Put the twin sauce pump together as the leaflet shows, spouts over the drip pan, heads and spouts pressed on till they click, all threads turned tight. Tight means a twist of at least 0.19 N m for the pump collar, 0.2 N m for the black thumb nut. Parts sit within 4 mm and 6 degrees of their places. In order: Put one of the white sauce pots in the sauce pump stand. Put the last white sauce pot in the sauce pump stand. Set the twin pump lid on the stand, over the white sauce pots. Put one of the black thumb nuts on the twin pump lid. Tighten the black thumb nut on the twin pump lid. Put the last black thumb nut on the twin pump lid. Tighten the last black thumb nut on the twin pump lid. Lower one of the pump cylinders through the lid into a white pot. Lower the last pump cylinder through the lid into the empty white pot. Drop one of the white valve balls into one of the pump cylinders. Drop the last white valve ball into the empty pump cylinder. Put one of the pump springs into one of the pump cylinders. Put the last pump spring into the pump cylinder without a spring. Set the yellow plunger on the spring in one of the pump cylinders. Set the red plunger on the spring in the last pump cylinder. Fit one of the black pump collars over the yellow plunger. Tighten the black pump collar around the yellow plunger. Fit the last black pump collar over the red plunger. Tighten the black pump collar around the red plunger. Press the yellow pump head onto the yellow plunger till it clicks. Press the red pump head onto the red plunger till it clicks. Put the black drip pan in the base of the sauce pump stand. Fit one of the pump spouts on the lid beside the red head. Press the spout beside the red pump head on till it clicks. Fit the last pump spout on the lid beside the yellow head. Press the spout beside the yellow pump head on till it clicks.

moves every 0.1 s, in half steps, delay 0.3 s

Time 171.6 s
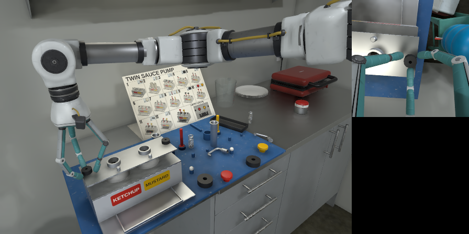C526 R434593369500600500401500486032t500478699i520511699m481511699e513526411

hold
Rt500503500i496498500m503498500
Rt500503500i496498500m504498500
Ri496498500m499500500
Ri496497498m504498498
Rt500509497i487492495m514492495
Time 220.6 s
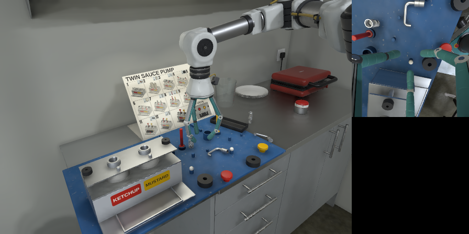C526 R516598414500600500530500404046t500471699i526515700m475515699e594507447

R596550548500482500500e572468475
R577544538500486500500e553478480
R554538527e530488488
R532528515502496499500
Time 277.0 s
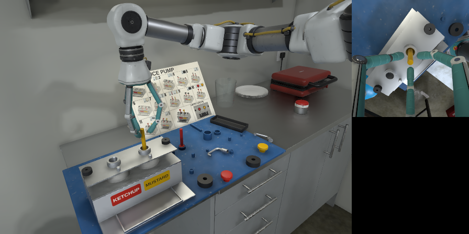C526 R470578392500600500567500426030t500479699i519511699m482511699e544526436

R503478496
hold
hold
hold
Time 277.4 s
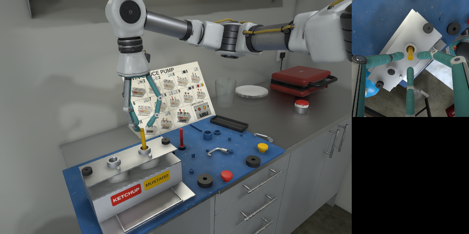C526 R470573392500600500567500426030t500479699i519511699m481511699e543525435

R512490514
R524486535
R539498561
R549520581
R554542591
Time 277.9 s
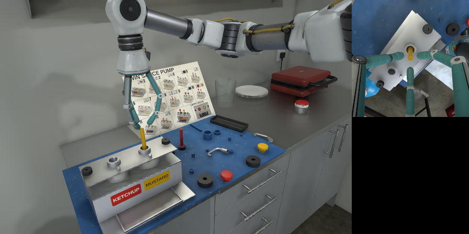C526 R471571393500600500567500426030t500479699i519511699m481511699e544525436

R557556597
R559562596
R557562597
R556564595
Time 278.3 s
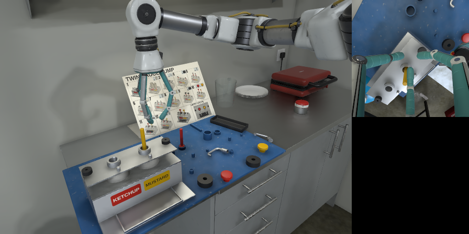C526 R479576408500600500567500426030t500479699i519511699m481511699e557521442

R555564593
R553560588
R548554579
R536546558
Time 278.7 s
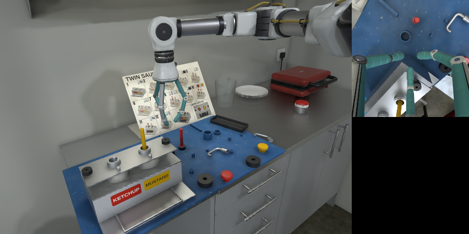C526 R489589426500600500568500426030t500479699i519511699m481511699e575514446

R524536535
R512520516
hold
hold
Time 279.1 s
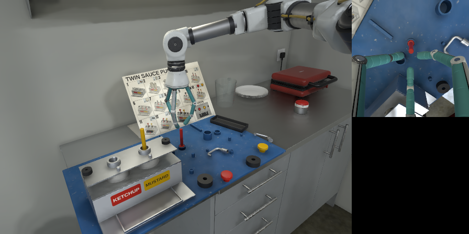C526 R497599440500600500568500426030t500479699i519511699m481511699e584507447

hold
R503504496
R501514497
R503524496
R503528496
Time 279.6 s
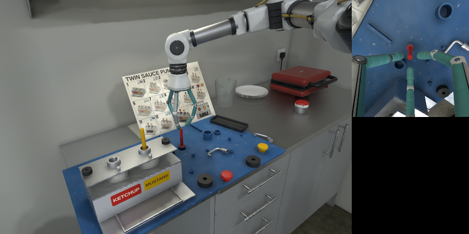C526 R498601441500600500567500426030t500479699i519511699m481511699e585507447

R503524496
R501516497
hold
R501500497502500499500
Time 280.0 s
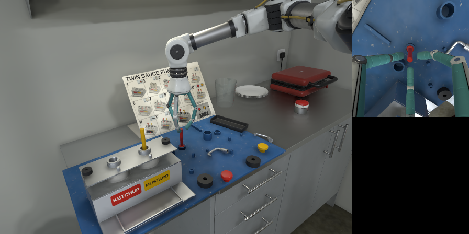C526 R498605441500600500567500426030t500479699i519511699m481511699e585508447

hold
hold
hold
Rt500504500i496497500m504498500
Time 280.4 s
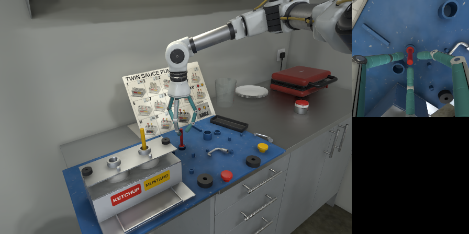C526 R498607441500600500567500426030t500479699i519511699m481511699e584508447

hold
Rt500504500i496497500m504498500
R504498498t500504500i496498500m504498500
Ri496498500m504498500
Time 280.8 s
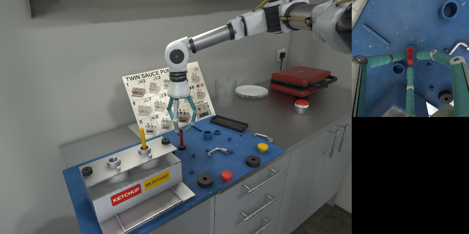C526 R498607441500600500567500426025t500481699i516509699m484509699e583509447

Rt500504500i496498500m504498500
Rt500504500i496498500m504498500
Rt500504500i496498500m504498500
Rt500500501i496497500m500499500
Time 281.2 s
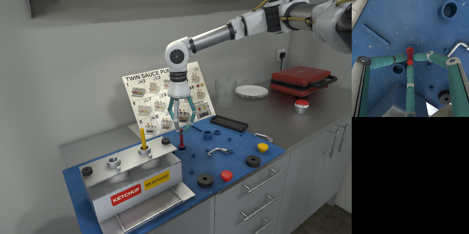C526 R498607441500600500567500426014t500486699i511507699m489507699e584509447

Rt500502499i495497498m504497498
Rt500507497i491495496m510494496
Rt500508497m510495496
R500486496
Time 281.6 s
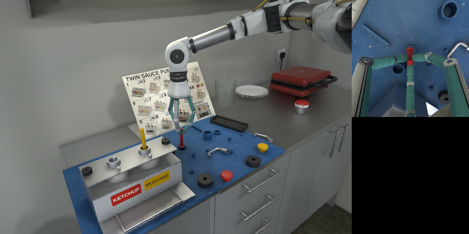C526 R498607441500600500567500426009t500488700i509505700m490506700e584509447

R499466494i492495496
R492440484
R480418470i491494496m510494496
R467406452
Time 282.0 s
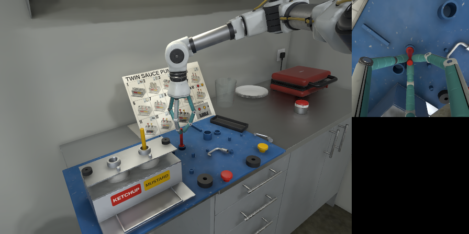C526 R498606441500600500568500426007t500489699i508505699m491505699e584509447

R457404436t500508497
R451406428i490494496
R446408424m511494496
R443412421e418540487
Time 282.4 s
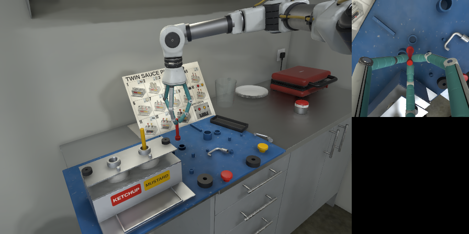C526 R494592436500600500567500426007t500489699i508505699m491505699e583509447

R440420416m511493495e407536479
R436432411t500508497i489493495e399530472
R431452402m512493495
R429468397500500500500t500509497
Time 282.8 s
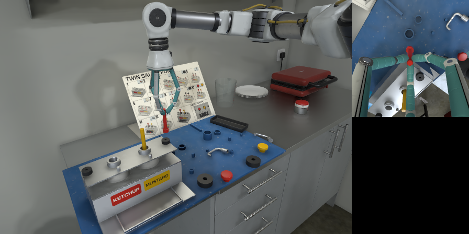C526 R483576422500600500567500426007t500489699i508505699m491505699e570516445

R428478395m512493495e395516452
R427484393i488493495e404492452
R426484396m513492495e407478448
R429488399e416468448
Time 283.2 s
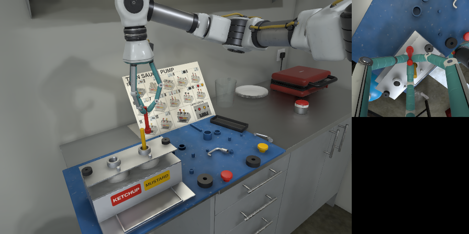C526 R470568405500600500567500426007t500489698i508505699m491505699e550522439

R434494408e424480446
R450506427e445496456
R471522454e472508476
R489526479
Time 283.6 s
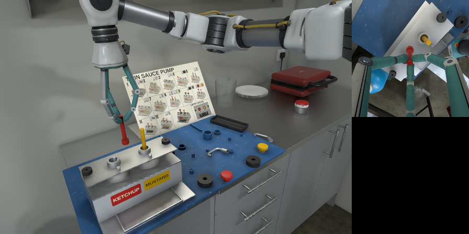C526 R456566386501600500567500426007t500489698i508505699m491505699e531519429

hold
hold
hold
hold
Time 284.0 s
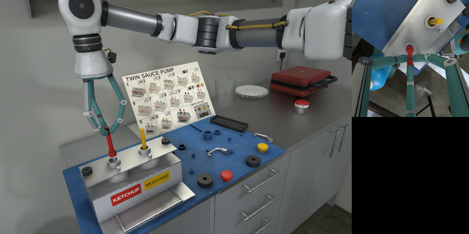C526 R450570379501600500567500426007t500489698i508505699m491505699e524519423

R503500496
R502504495
R502508495
R502510495
R503510496
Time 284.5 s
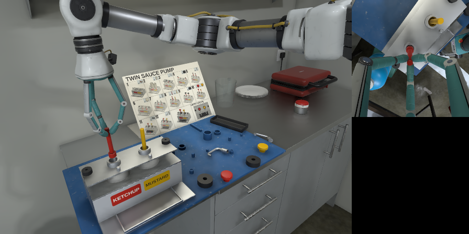C526 R450570379500600500567500426007t500489698i508505699m491505699e524519423

R503510496
R504510498
R504510498
R504510498
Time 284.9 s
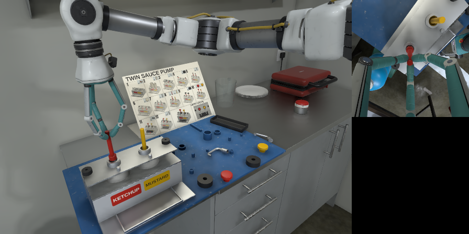C526 R450572378500600500567500426007t500489698i508505699m491505699e524520423

R503510496
R501512497
R501512497
R501510497
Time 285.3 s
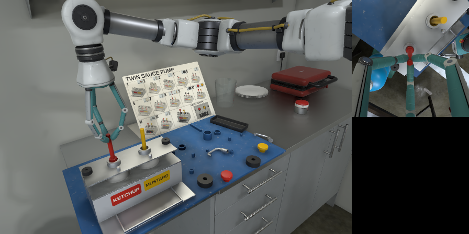C526 R450575378500600500567500426007t500489698i508505699m491505699e524521423

R503510496
R504508498
hold
hold
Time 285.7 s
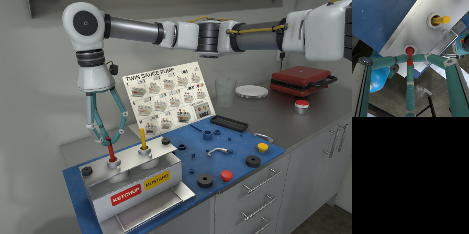C526 R450577378500600500567500426007t500489698i508505699m491505699e524522423

hold
Rt500507498i492494497m509494496
Rt500502499i497498499m503498499
Rt500499500i500501500m499500500
R503496496t500499500i501501500m499501500
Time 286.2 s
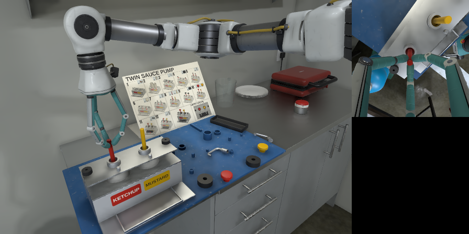C526 R450579378500600500567500426007t500489698i508505699m491505699e525522423

Rt500499500i502501500m499501500
Rt500498500m498501500
Rt500494500i506503500m495503500
Rt500488500i511506500m490506500
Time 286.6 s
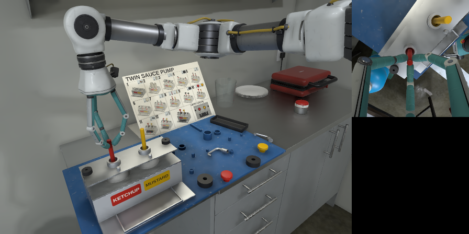C526 R450579378500600500567500426010t500488699i509506699m490506699e525522423

Rt500484500i514508500m486508500
Rt500483501i515509500m485509500
Rt500485501i514508500m486508500
hold
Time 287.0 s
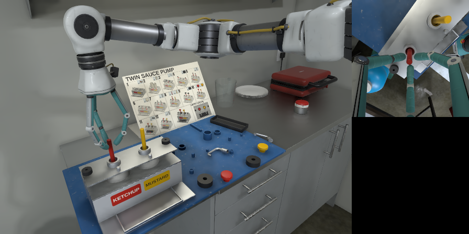C526 R450578378500600500567500426025t500480699i516509699m484509699e525522423

hold
hold
R504496498
R504484498
